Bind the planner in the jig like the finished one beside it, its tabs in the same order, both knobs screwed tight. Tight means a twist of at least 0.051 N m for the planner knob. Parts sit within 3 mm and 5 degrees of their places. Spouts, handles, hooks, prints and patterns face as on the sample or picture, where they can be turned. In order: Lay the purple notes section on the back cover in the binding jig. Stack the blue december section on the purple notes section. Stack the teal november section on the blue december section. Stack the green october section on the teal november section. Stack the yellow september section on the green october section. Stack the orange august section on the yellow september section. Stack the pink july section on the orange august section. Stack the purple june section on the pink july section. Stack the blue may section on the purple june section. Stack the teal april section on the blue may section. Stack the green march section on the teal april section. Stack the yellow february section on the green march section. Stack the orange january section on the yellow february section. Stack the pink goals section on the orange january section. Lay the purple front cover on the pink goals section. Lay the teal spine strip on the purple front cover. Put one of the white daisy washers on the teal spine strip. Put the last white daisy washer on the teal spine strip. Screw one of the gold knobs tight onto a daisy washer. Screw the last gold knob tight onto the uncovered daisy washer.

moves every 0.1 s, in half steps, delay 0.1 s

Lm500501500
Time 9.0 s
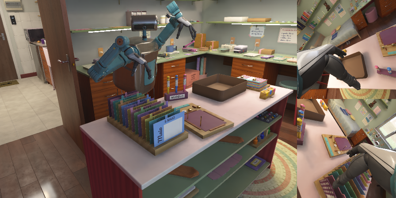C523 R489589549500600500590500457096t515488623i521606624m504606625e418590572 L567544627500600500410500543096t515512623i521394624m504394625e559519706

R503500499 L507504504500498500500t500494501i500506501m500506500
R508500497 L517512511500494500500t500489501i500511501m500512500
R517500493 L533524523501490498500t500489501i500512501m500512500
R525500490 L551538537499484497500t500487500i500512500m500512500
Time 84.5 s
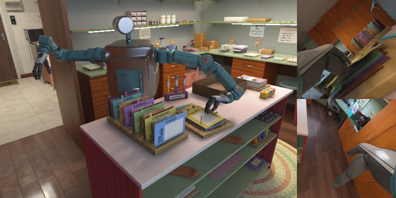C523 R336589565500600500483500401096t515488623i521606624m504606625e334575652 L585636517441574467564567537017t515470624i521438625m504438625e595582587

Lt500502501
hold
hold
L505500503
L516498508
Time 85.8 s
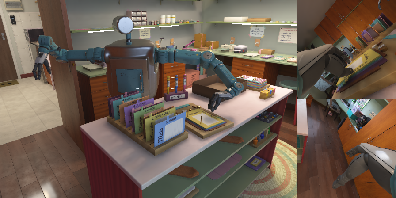C523 R336589566500600500483500401096t515488623i521606624m504606625e334575652 L590632521449574456556567550017t515469625i521437626m504437625e601577603

L471478487501462498500
L468478484502462496500
L463478479504462497500
L461476476504462497500
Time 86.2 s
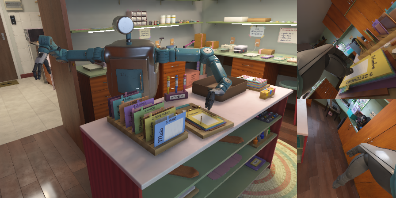C523 R336589566500600500483500401096t515488623i521606624m504606625e334575652 L583628517465576446541565565017t515469625i521437626m504437625e603574619

L457474469506462496500
L454474463509462496500
L448472456511462496500
L444472451513462497500
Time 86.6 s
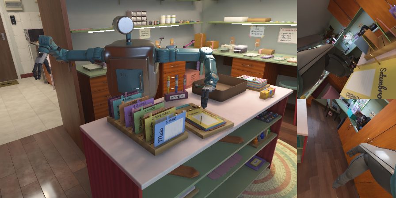C523 R336589566500600500483500401096t515488623i521606624m504606625e334575652 L574622509483580443522559577017t515469625i521437626m504437625e602577621

L439466447513464496500
L437460443513466496500
L436456441514466498500
L431456441516466499500
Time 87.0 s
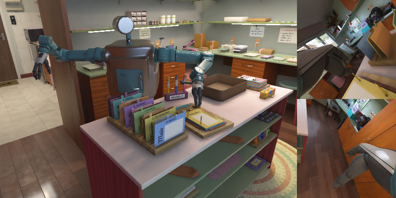C523 R336589565500600500483500401096t515488623i521606624m504606625e334575652 L561614497498586450502550586017t515469625i521437626m504437625e601576604

L428456443516466499500
L426458447518466500500
L422460454519468503500
L420466459518468505500
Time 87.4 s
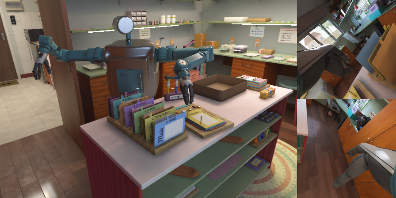C523 R336589565500600500483500401096t515488623i521606624m504606625e334575652 L545605486508592463479538590017t515469625i521437626m504437625e589562577

L417474465518468505500
L416482471518468505500
L416488475519468507500
L417490478518468509500
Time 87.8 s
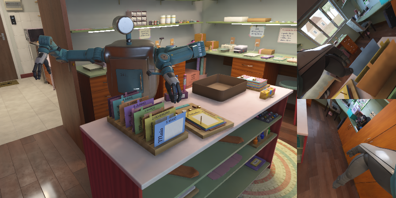C523 R336589565500600500483500401096t515488623i521606624m504606625e334575652 L527601480511597478456524587017t515469625i521437626m504437625e568554558

L421498483515470510500e400482449
L430510487512474508500
L451524491509480505500
L474542494505488503500
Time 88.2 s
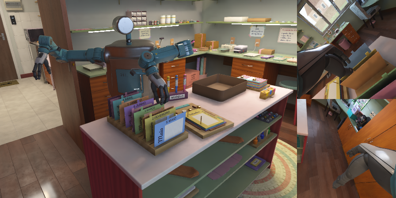C523 R336589565500600500483500401096t515488623i521606624m504606625e334575652 L512604478508599491438512577017t515469625i521437626m504437625e549553549

L490554497
L496558498
L501550498
L501534498
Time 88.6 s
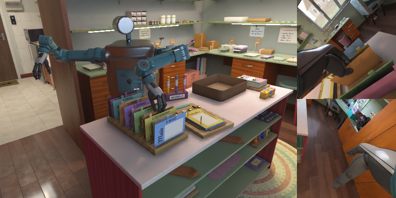C523 R336589565500600500483500401096t515488623i521606624m504606625e334575652 L511614477508599491437512577017t515469625i521437626m504437625e548559547

L503520499
hold
hold
hold
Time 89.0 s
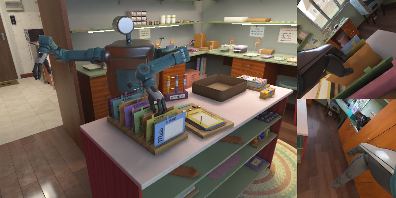C523 R336589565500600500483500401096t515488623i521606624m504606625e334575652 L511617477508599491437512577017t515469625i521437626m504437625e548560547

Lt500494500i500505500m500504501
hold
Li500506500m500505500
Lt500495500i500506500m500506500
Lt500495500i500506500m500506500
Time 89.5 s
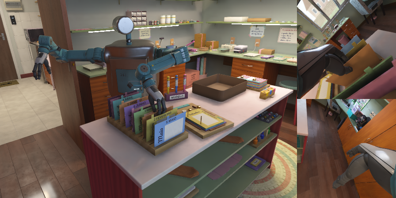C523 R336589565500600500483500401096t515488623i521606624m504606625e334575652 L511617477508599491437512577006t515464625i521442626m504442626e548560547

Lt500495500i500506500m500506500
Lt500497499i500503499m500501499
Lt500495498i499504498m501501499
Lt501490496i499506497m501502498
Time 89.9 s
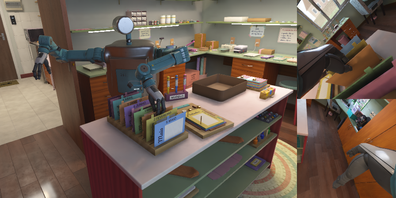C523 R336589566500600500483500401096t515488623i521606624m504606625e334575652 L511617477508599491437512577000t515461625i521447626m504446626e548560547

Lt501488495i499507497m501504498
L500492500m500504498
L500476500t501489496i500508497
L500450500m500504498e499470506
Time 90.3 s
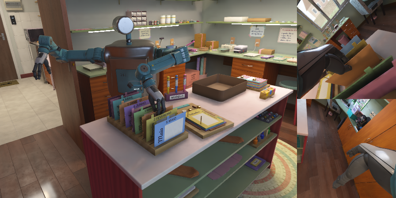C523 R336589565500600500483500401096t515488623i521606624m504606625e334575652 L511616477508599491437512577000t515460624i521447625m504446625e548559547

L500422500e497456510
L500402500
L500392500
L500390500500498500500
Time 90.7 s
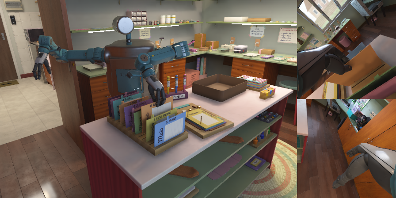C523 R336589566500600500483500401096t515488623i521606624m504606625e334575652 L511598477508599491437512577000t515460624i522447625m504446625e547550550

L500392500
L504404497498502499500e485458512
L509422491496508496500e493464514
L516440486490514493500
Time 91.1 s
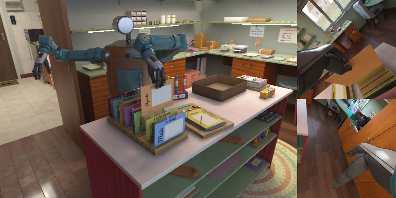C523 R336589565500600500483500401096t515488623i521606624m504606625e334575652 L512576477508599490438513577000t515460624i522447625m504446625e545541552

L524452479485520490500
L532462472481526488500
L538468470478528486500
L538476470477528488500
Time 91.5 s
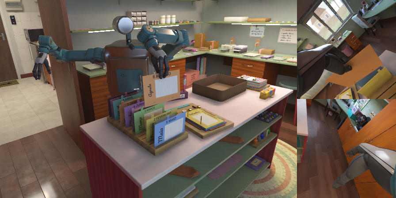C523 R336589565500600500483500401096t515488623i521606624m504606625e334575652 L518566471513596477453527584000t515460624i522447625m504446625e552540555

L539482471476528490500
L539490471476528490500
L541496472475528492500e561520526
L543502472474528494500
